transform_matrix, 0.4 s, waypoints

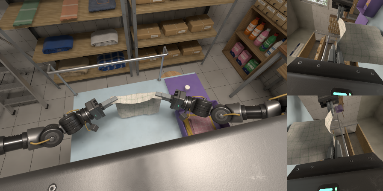R 412 -146 253, 51 86 0, 0 0 100, 2. L 429 58 254, 37 -93 0, 1 0 -100, 2. Base. Head -12 60. Camera 116 -13 797, 49 -10 -87, -21 -98 0
right matrix: -0.859 -0.003 0.512 0.412 0.512 -0.001 0.859 -0.146 -0.003 1.000 0.002 0.253; gripper: 0.002
left matrix: -0.929 0.007 0.370 0.429 -0.370 -0.002 -0.929 0.058 -0.005 -1.000 0.005 0.254; gripper: 0.002
base: 0.000 0.000 0.000
head: -0.209 1.047

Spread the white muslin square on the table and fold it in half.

right matrix: -0.837 0.120 0.534 0.431 0.539 0.014 0.842 -0.118 0.094 0.993 -0.077 0.251; gripper: 0.004
left matrix: -0.938 -0.109 0.330 0.456 -0.335 0.039 -0.941 0.086 0.090 -0.993 -0.073 0.252; gripper: 0.003
base: 0.000 0.000 0.001
head: -0.212 1.046
